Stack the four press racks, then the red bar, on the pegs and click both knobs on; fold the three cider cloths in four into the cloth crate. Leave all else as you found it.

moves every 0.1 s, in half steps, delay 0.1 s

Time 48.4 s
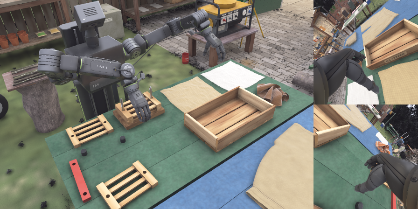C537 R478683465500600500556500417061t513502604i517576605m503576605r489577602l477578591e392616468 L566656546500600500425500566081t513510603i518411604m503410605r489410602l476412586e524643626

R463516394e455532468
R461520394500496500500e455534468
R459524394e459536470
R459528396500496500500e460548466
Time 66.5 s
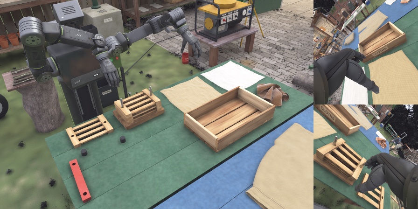C537 R435671526500600500555500417062t513502604i518576605m503576605r490577602l477577591e366595506 L534656559500600500425500566081t513510603i518411604m503410605r489410602l476412586e492643638

B487492500
hold
hold
hold
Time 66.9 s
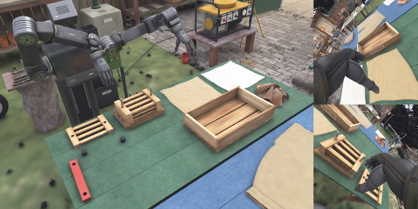C537 R433671527500600500555500417062t513502604i518576605m503576605r490577602l477577591e362595508 L531656560500600500425500566081t513510603i518411604m503410605r489410602l476412586e489643640

hold
hold
hold
hold
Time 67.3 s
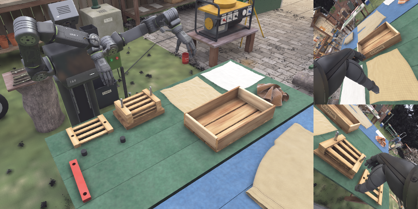C537 R432671527500600500555500417062t513502604i518576605m503576605r490577602l477577591e362595508 L531656560500600500425500566081t513510603i518411604m503410605r489410602l476412586e489643640

R493500482
R482500463
R469502440
R461504426500502500500
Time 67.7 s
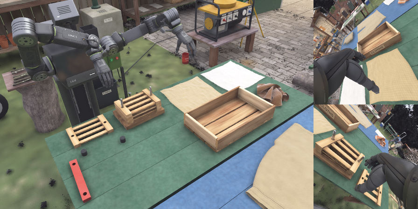C537 R430671522500600500555500417062t513502604i518576605m503576605r490577602l477577591e358596504 L531656560500600500425500566081t513510603i518411604m503410605r489410602l476412586e489643640

R460506418
R460510418e444516457
R460512424500502500500
R459514428
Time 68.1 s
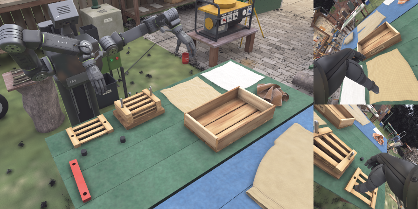C537 R424673508500600500555500416062t513502604i518576605m503576605r490577602l477577591e348599496 L531656560500600500425500566081t513510603i518411604m503410605r489410602l476412586e489643640

R459518434500502500500
R457526436
R457538438
R457550440e461532468
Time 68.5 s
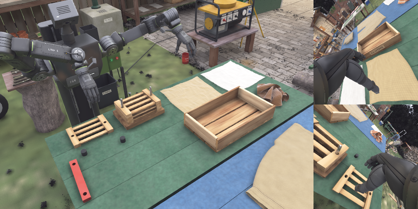C537 R417677496500600501554500416062t513502604i518576605m503576605r490577602l477577591e339604489 L531656560500600500425500566081t513510603i518411604m503410605r489410602l476412586e489643640

R459564446
R462572452
R466576464e486556455
R471576475e496562454
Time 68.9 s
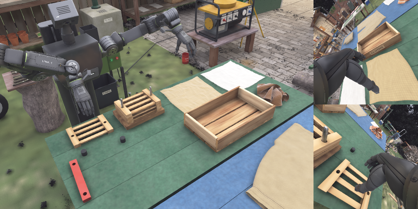C537 R411689487500600501554500416062t513502604i518576605m503576605r490577602l477577591e334611483 L531656560500600500425500566081t513510603i518411604m503410605r489410602l476412586e489643640

R479572483
R484566489
R488554495
R492540500
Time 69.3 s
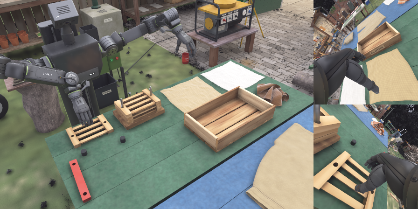C537 R408701485500600500554500416062t513502604i518576605m503576605r490577602l477577591e335620477 L531656560500600500425500566081t513510603i518411604m503410605r489410602l476412586e489643640

R496524500
hold
hold
hold
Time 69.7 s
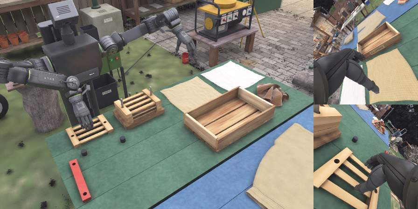C537 R408704485500600500554500416062t513502604i518576605m503576605r490577602l477577591e336621475 L531656560500600500425500566081t513510603i518411604m503410605r489410602l476412586e489643640

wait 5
R498514500
R498530500
R496540498
R496540500e520522491
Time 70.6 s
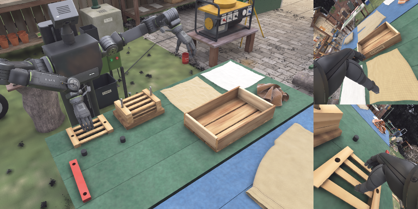C537 R408708485500600500554500416062t513502604i518576605m503576605r490577602l477577591e338624474 L531656560500600500425500566081t513510603i518411604m503410605r489410602l476412586e489643640

R496528500
hold
hold
hold
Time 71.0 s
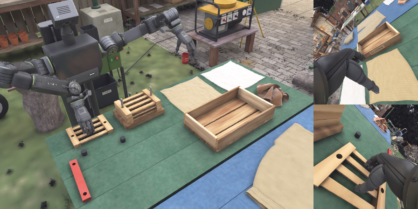C537 R408712485500600500554500416062t513502604i518576605m503576605r490577602l477577591e340626473 L531656560500600500425500566081t513510603i518411604m503410605r489410602l476412586e489643640

R498500500
R498504500
R498506500
R498508500
R498510502
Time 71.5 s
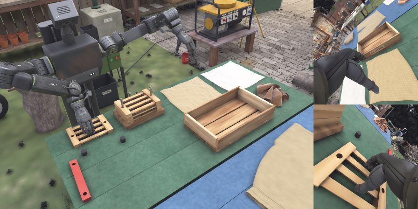C537 R408713484500600500554500416062t513502604i518576605m503576605r490577602l477577591e340626473 L531656560500600500425500566081t513510603i518411604m503410605r489410602l476412586e489643640

R498510502
R498510500
R498508500
R496508500
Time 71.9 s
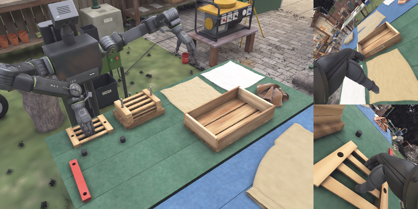C537 R408714484500600500554500416062t513502604i518576605m503576605r490577602l477577591e341628473 L531656560500600500425500566081t513510603i518411604m503410605r489410602l476412586e489643640

hold
hold
hold
R498500502t500504500i500497500m500497500r500497500l500497501
Rt500509500i500491500m500492500r500491500l500492501
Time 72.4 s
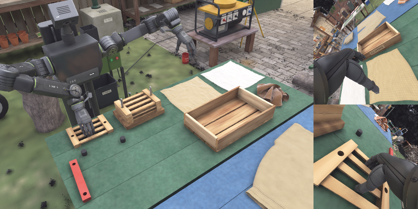C537 R408715485500600500554500416061t513503604i518576605m503576605r490577602l477577591e341628472 L531656560500600500425500566081t513510603i518411604m503410605r489410602l476412586e489643640

Rt500505500i500497500m500499500r500493500l500495501
Rt501516499i500492500m500496499r500494500l500496500
Rt502529495i500487499m500494499
Rt503539491i500481498m500490499r500495500
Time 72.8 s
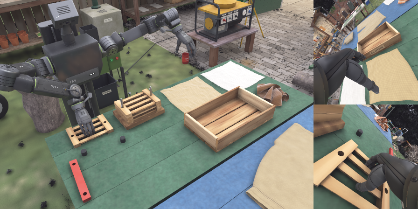C537 R408715485500600500554500416051t513508604i518572605m503572605r489572602l477570592e341628472 L531656560500600500425500566081t513510603i518411604m503410605r489410602l476412586e489643640

Rt502537491
Rt502538489i499477496m501488498l500497500
Rm501487498
hold
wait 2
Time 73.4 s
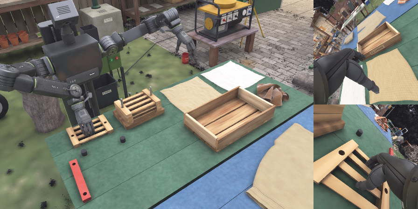C537 R408715485500600500554500416050t514509605i517572605m503572605r489572602l477567592e341628472 L531656560500600500425500566081t513510603i518411604m503410605r489410602l476412586e489643640

R498494500
R498488500
R498476500
R498464500
R498448500e472486507
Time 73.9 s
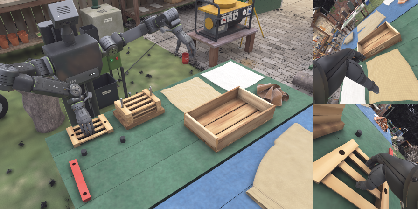C537 R408713485500600500554500416050t514509605i517572605m503572605r489572602l477567592e340626473 L531656560500600500425500566081t513510603i518411604m503410605r489410602l476412586e489643640

R500432498e465480510
R502414494e461472516
R506398492e463458524
R508390490t500537489e465454530
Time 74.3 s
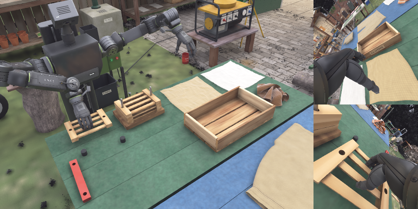C537 R408701484500600500554500416050t514509605i517572605m503572605r489572602l477567592e333622476 L531656560500600500425500566081t513510603i518411604m503410605r489410602l476412586e489643640

R512390491
R514404491
R518422493e495464526
R532440502e521464525
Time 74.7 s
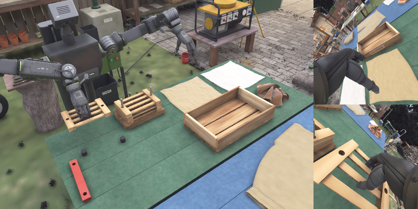C537 R411683482500600500554500416050t513509605i517572605m503572605r489572602l477567592e329615480 L531656560500600500425500566081t513510603i518411604m503410605r489410602l476412586e489643640

R549450514e545464524
R571460531500498500500e573468522
R586466544e591472524
R594474553e601476527
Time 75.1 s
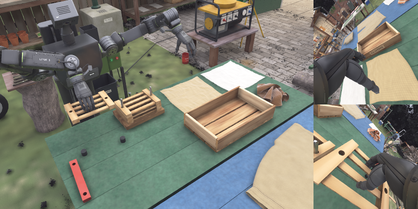C537 R420675485499600500554501416050t513509605i517572605m503572605r489572602l477567592e339609485 L531656560500600500425500566081t513510603i518411604m503410605r489410602l476412586e489643640

R595480555498498498500e603484531
R591488556e601490533
R585494556500498498500e596496535
R583500558e594502537
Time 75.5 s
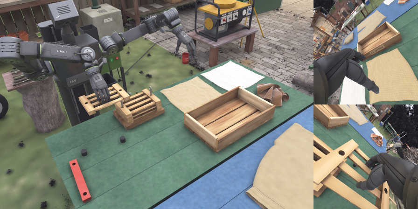C537 R437672494499600500555500416050t513509605i517572605m503572605r489572602l477567592e357606490 L531656560500600500425500566081t513510603i518411604m503410605r489410602l476412586e489643640

R585502558e594508541
R585504560e594512545
R585504560e590520544
R579506556e585534532
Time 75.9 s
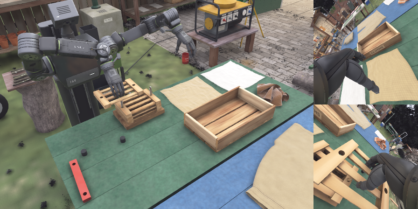C537 R453673505499600500555501417050t513509605i517572605m503572605r489572602l477567592e373608498 L531656560500600500425500566081t513510603i518411604m503410605r489410602l476412586e489643640

R572510551e579550520
R556514541e566556507
R541516532e552552502
R525522521e538542500
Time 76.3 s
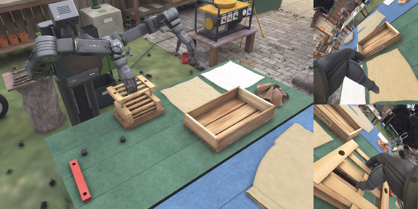C537 R465675513499600500555501417050t513509605i517572605m503572605r489572602l477567592e385616500 L531656560500600500425500566081t513510603i518411604m503410605r489410602l476412586e489643640

R515526515e528536497
Re518526495
R502510504
hold
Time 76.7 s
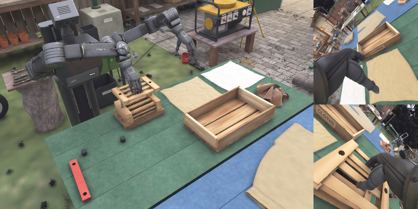C537 R468679515500600500555500417050t513509605i517571605m503572605r489572602l477567592e388621499 L531656560500600500425500566081t513510603i518411604m503410605r489410602l476412586e489643640

R496498500
hold
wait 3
R496500502498498502500
R494502502498496502500
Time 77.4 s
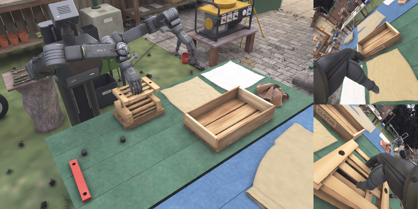C537 R468679515500600500556500417050t513509605i517571605m503572605r489572602l477567592e388621499 L531656560500600500425500566081t513510603i518411604m503410605r489410602l476412586e489643640

R494504502
R496504502500498502500t500537489i501478497m500488498r501494499
R496504502
R498506502
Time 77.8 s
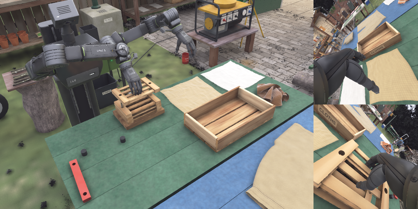C537 R468680516499600500557500418050t512509605i518571605m503572605r489572602l477567592e388621499 L531656560500600500425500566081t513510603i518411604m503410605r489410602l476412586e489643640

R498506500
R498506500
R496508500
R496510502
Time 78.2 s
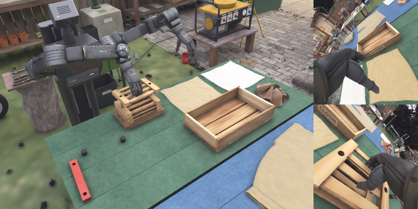C537 R468681516498600500557501418050t512509605i518571605m503572605r490572602l477567592e389622499 L531656560500600500425500566081t513510603i518411604m503410605r489410602l476412586e489643640

R496510502
R496510502t503537489
R496510500
R498512500e504518492
